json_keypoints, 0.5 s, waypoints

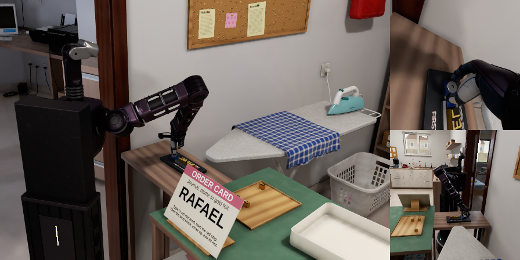R 400 -290 891, 0 -1 -100, 95 32 0, 35, tips 13 15 104, 20 63 105, 6 63 105, -8 34 55, -18 33 49. Base. Camera -1348 -766 1805, 89 20 -40, 23 -97 3
{"arm": {"points": [400.3, -288.8, 1011.1, 374.1, -298.9, 891.3, 426.0, -281.1, 891.0], "thumb": [13.0, 15.4, 104.4], "index": [19.8, 62.5, 104.9], "middle": [5.6, 63.1, 105.0], "ring": [-8.4, 33.6, 55.4], "little": [-17.7, 33.0, 49.4]}, "base": [0.0, 0.0, 0.000]}

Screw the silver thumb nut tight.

{"arm": {"points": [399.3, -290.4, 1010.4, 397.5, -318.4, 890.5, 402.0, -263.5, 890.2], "thumb": [13.2, 15.1, 104.5], "index": [19.9, 62.3, 104.9], "middle": [5.7, 63.1, 105.0], "ring": [-8.5, 33.9, 55.5], "little": [-17.6, 33.0, 50.0]}, "base": [0.1, -0.1, 0.000]}
